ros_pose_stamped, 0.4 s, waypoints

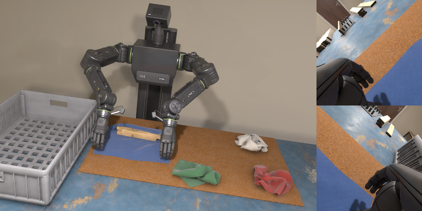R 705 -137 37, 0 0 -100, 100 0 0, 39, tips 13 12 105, 17 63 105, 3 64 105, -10 64 102, -23 67 92. L 697 135 36, 0 0 -100, -100 0 0, 36, tips 13 -15 105, 18 -63 105, 3 -64 105, -11 -64 102, -23 -66 92. Base. Camera 1905 178 807, -91 -7 -41, -12 99 10
right_pose: {position: {x: 0.7054, y: -0.1370, z: 0.0372}, orientation: {x: -0.707, y: -0.708, z: 0.000, w: 0.001}}
right_gripper: {position: 0.0390}
right_thumb: {thumb_x: 0.0125, thumb_y: 0.0117, thumb_z: 0.1045}
right_index: {index_x: 0.0174, index_y: 0.0629, index_z: 0.1050}
right_middle: {middle_x: 0.0034, middle_y: 0.0636, middle_z: 0.1049}
right_ring: {ring_x: -0.0104, ring_y: 0.0642, ring_z: 0.1022}
right_little: {little_x: -0.0231, little_y: 0.0674, little_z: 0.0919}
left_pose: {position: {x: 0.6974, y: 0.1345, z: 0.0362}, orientation: {x: -0.708, y: 0.706, z: 0.002, w: 0.001}}
left_gripper: {position: 0.0358}
left_thumb: {thumb_x: 0.0126, thumb_y: -0.0152, thumb_z: 0.1046}
left_index: {index_x: 0.0177, index_y: -0.0635, index_z: 0.1052}
left_middle: {middle_x: 0.0032, middle_y: -0.0637, middle_z: 0.1054}
left_ring: {ring_x: -0.0106, ring_y: -0.0642, ring_z: 0.1019}
left_little: {little_x: -0.0233, little_y: -0.0659, little_z: 0.0917}
base: {forward: 0.0000, left: 0.0000, turn_left: 0.000}

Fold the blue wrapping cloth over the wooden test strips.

right_pose: {position: {x: 0.7100, y: -0.1401, z: 0.0120}, orientation: {x: -0.707, y: -0.707, z: -0.001, w: 0.001}}
right_gripper: {position: 0.0356}
right_thumb: {thumb_x: 0.0129, thumb_y: 0.0149, thumb_z: 0.1046}
right_index: {index_x: 0.0178, index_y: 0.0636, index_z: 0.1049}
right_middle: {middle_x: 0.0034, middle_y: 0.0630, middle_z: 0.1047}
right_ring: {ring_x: -0.0104, ring_y: 0.0638, ring_z: 0.1022}
right_little: {little_x: -0.0231, little_y: 0.0654, little_z: 0.0921}
left_pose: {position: {x: 0.7010, y: 0.1413, z: 0.0113}, orientation: {x: -0.708, y: 0.706, z: 0.002, w: 0.002}}
left_gripper: {position: 0.0355}
left_thumb: {thumb_x: 0.0126, thumb_y: -0.0151, thumb_z: 0.1046}
left_index: {index_x: 0.0177, index_y: -0.0633, index_z: 0.1052}
left_middle: {middle_x: 0.0032, middle_y: -0.0636, middle_z: 0.1054}
left_ring: {ring_x: -0.0106, ring_y: -0.0636, ring_z: 0.1019}
left_little: {little_x: -0.0232, little_y: -0.0657, little_z: 0.0917}
